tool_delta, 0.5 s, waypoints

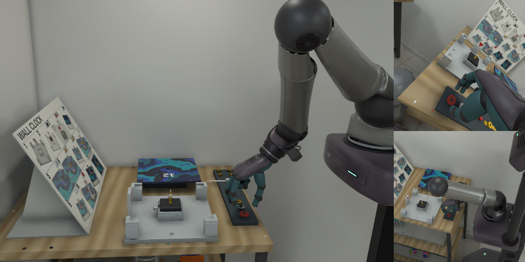R 149 456 876, 0 100 0, -99 0 -11, 37, tips 15 21 125, 24 73 125, 6 73 125, -10 40 66, -21 39 60. Base. Camera 1352, 1 28 96, 100 -4 0

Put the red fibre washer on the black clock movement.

R500501528500500500501t500500500i500500500m500500500r500500500l500500500 B500500500
